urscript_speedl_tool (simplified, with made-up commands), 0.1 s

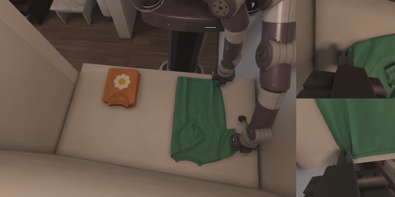R 284 900 401, 2 100 -1, -99 2 14, 5. L 324 897 73, -2 99 -15, -99 0 15, 4. Base. Camera 916, -9 94 34, 100 9 0

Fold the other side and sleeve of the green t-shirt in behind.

right: speedl(in_tool([0.002, 0.019, -0.022, 0.07, 0.03, 0.09]), a=5)
right: rq_move(237)
left: speedl(in_tool([0.003, 0.017, -0.052, 0.00, 0.07, 0.00]), a=5)
left: rq_move(241)
set_base([0.000, 0.000, 0.00])
